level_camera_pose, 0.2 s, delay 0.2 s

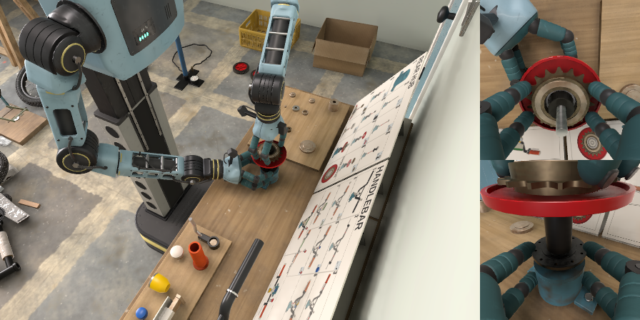R 22 862 615, 97 21 11, 11 0 -99, 47, tips 19 -32 131, 19 31 131, -19 30 131, -19 -31 131. L 31 767 616, 1 100 0, 56 0 83, 57, tips 19 37 131, 19 -37 131, -19 -37 131, -19 37 131. Base. Camera 905, -5 80 60, 100 7 0
R505715404597521511511500401047t500500500i500500500m500500500r500500500 L508692404501600500556500583057t500500500i500500500m500500500r500500500 B500500500

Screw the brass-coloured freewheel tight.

R505715404597521511511500401032t500521495i500468488m500470490r500532489 L508692404500600500555500583052t499495501i500506500m500506500r500495500
